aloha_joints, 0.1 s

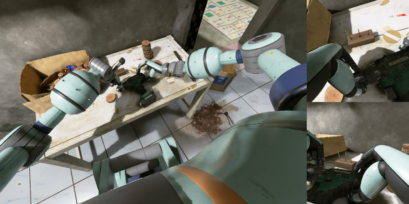R joints 69 39 -115 72 -123 -23 -121, 619 -129 37, 10 69 -72, 89 27 38, 42, tips 15 14 124, 24 72 126, 6 71 126, -10 43 55. L joints 46 11 -58 79 28 -79 78, 583 -7 32, -19 -34 -92, -90 -32 30, 18, tips 15 -23 124, 15 -69 125, 7 -45 63, -10 -42 56. Torso joints 186. Camera 110 -22 597, 50 -17 -85, -33 -95 0
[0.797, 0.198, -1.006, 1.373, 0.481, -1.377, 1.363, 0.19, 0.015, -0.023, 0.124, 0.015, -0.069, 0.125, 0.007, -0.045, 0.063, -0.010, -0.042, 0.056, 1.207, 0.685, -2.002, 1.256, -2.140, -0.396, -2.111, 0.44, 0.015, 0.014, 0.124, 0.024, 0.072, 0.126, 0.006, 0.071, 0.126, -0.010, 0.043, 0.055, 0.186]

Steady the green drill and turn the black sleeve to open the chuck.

[0.811, 0.183, -0.988, 1.327, 0.531, -1.389, 1.332, 0.03, 0.017, -0.049, 0.117, 0.018, -0.046, 0.118, 0.007, -0.045, 0.063, -0.010, -0.042, 0.057, 1.205, 0.684, -2.001, 1.252, -2.141, -0.399, -2.113, 0.28, 0.015, 0.042, 0.118, 0.021, 0.058, 0.123, 0.007, 0.058, 0.122, -0.010, 0.042, 0.056, 0.186]
